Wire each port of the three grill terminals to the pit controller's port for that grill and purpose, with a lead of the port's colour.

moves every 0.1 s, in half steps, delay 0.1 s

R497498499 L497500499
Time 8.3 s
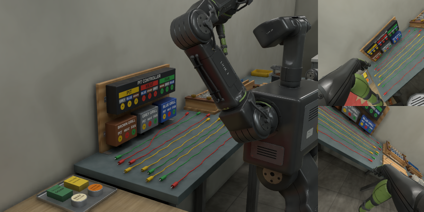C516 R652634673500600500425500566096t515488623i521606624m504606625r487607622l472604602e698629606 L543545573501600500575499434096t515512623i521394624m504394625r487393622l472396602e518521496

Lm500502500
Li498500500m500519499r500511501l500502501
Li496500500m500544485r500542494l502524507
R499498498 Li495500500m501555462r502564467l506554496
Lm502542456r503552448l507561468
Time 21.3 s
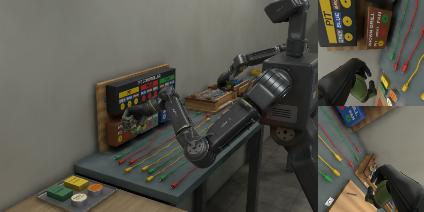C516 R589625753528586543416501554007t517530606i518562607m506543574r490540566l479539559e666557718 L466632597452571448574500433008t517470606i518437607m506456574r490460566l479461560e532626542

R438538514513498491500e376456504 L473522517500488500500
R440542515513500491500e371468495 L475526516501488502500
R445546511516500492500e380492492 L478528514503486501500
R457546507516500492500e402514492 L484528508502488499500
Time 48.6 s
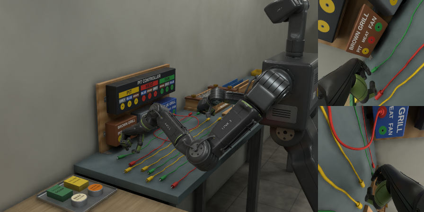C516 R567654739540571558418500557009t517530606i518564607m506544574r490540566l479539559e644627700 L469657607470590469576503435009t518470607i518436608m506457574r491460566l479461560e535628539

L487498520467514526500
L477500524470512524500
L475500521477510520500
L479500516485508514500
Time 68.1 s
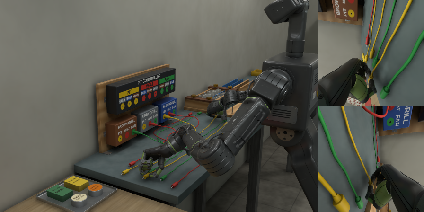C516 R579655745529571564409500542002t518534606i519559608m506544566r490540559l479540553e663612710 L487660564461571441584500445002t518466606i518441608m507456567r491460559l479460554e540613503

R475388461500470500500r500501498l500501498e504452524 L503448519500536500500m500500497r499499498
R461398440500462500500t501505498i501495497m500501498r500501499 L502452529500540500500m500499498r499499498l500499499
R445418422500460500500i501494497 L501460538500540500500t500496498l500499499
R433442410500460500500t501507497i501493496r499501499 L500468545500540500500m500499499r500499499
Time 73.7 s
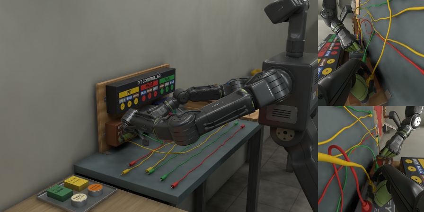C516 R483647667440571537448500415002t519535607i518559608m506545563r490543556l478542551e596608690 L460651628441571539445500416003t518466607i519442608m507455563r490457556l478458551e519602532

R490498514 L487496506
L487498506
hold
Lt500475484i505521486
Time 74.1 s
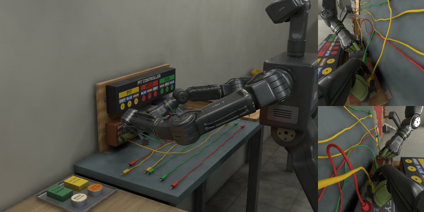C516 R483647667440571537448500415002t521534607i518558607m506545563r490543556l478542551e595608689 L460651628441571539445500416003t520466607i519442606m507455563r490457556l478458551e519602534

hold
hold
hold
hold
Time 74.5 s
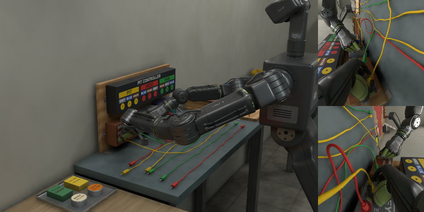C516 R483647667440571537448500415002t521534607i518558607m506545563r490543556l478542551e595608689 L459651628441571539445500416003t519466607i518442607m507455563r490457556l478458551e519602534

hold
hold
hold
hold
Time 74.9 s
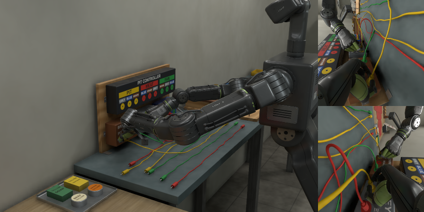C516 R483647667440571537448500415002t521534607i518558607m506545563r490543556l478542551e595608689 L459651628441571539445500416003t519466607i518442607m507455563r490457556l478458551e519602534

Rt499524483i505478486
hold
hold
R499498510t499514492i503487494 L500498500t499485492i502513493
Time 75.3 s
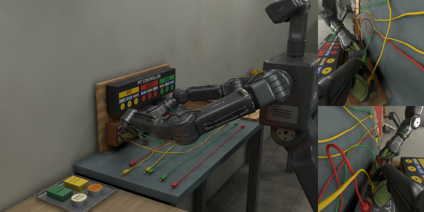C516 R483647667440571537448500415002t521534607i518558607m506545563r490543556l478542551e595608689 L459651628441571539445500416003t519466607i518442607m507455563r490457556l478458551e519602534

R506498506t500501499i500498499 L507498496t500499499i500502499
R507500503t500498500i499501500 L509500496t500503500i498499499
R507500500t500496500i498502499 L512498497t502504500i495497499
R514498496502500503500 L515496493501500502500t501503500
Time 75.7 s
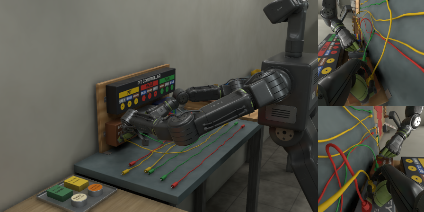C516 R483648668440571537447500415004t521533606i518560607m506545563r490543556l478542551e596608690 L459651628441571538446500416006t519468607i519441607m507455563r490457556l478458551e519602532

R524498489503500505500t500498500i500501500 L521496489502498503500i499499500
R529500486504500507500 L525498486502496503500t499500500i499498500m500501504r500501502l500501501
R525498486504500507500i500501500m500500501r500500501l500500501 L524498489502498503500m500501506r500502506l501502505
R515500490t499500500i500501500m500499504r500498502 L516498495t499499500i500499501r500502504l501501504
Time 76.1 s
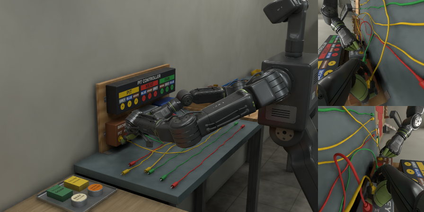C516 R487647666437567540447501415007t521531606i518561607m506545563r490543556l478542551e600611692 L463651625439569538447500415008t519469607i518439607m507455565r490457557l478459551e520602528

Rt498500500m500500506r500498506l501498505 Lt499499500i500499501m500500506r500503504l501502504
Rt498500500i500501501m500500506r500500505l500499503 Lm500500505r500502504l501501504
Rt498500500m500500506r500499503l501498505 Lm500501505
Rm500499505r500500502l500499504
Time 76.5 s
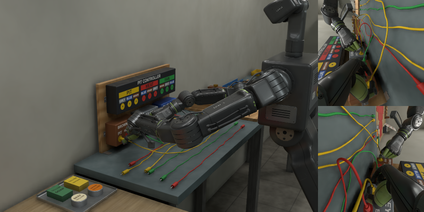C516 R487648665437566540447501415007t519531606i518562608m506544569r490541561l478540555e601613692 L464651625438569539447500415007t518469607i518438608m507456572r490461563l479461557e521602526

Rt499500500m500499504r500500502l501499504 Lr500500502l500500502
R504496500t499500500m500500502r500500502l500500502 L504496500
R503494498r500500502l500500502 Lr500499501
Rr500500502l500500501 Lr500499501
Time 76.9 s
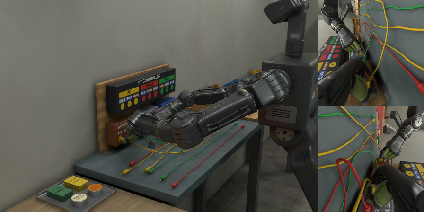C516 R488648665437566540447501415006t518532606i518562608m506543574r490541564l479539559e601613692 L464651625438569539447500415006t518468607i518437608m507457574r490461565l479461560e521602526

Rr500500502
hold
L506496501
R504500502t500505500i500495500 L503498501t499495500i500505500
R502502503 L500500500
R500502504i500495500 L498500501i501505500
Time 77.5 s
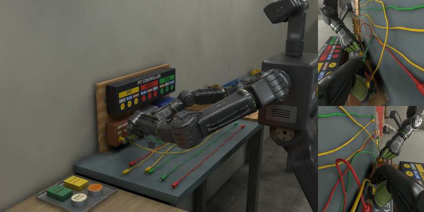C516 R488648665437566540447501415003t518534606i518560608m506544574r490541566l478539560e601613692 L464651625438569539447500415003t517466607i518440608m507457574r490460566l479461560e521602526

Ri501495500 L501500502i501505500
Rt500501500i501495500 L502498503i501505500
R501496502t500496500i501495499 L503496505t500504500i500505500
R498496504t500500499i500498498 L500494507t501501499i500502499
